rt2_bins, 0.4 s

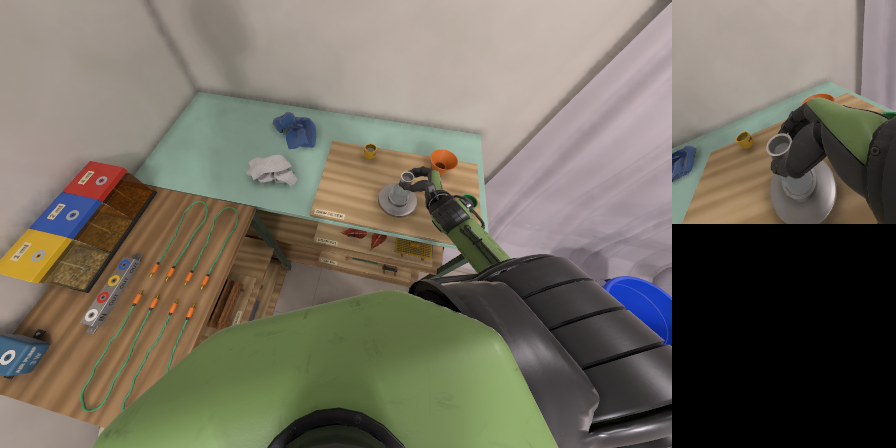R 486 -331 143, 66 44 -61, 56 -83 0, 35, tips 15 22 124, 24 72 125, 6 73 125, -10 43 56. Base. Camera 110 -14 719, 43 -10 -90, -22 -98 0

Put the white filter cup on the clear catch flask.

0 128 128 127 128 128 128 147 128 116 130 129 135 129 128 136 130 128 128 128 128 128 128
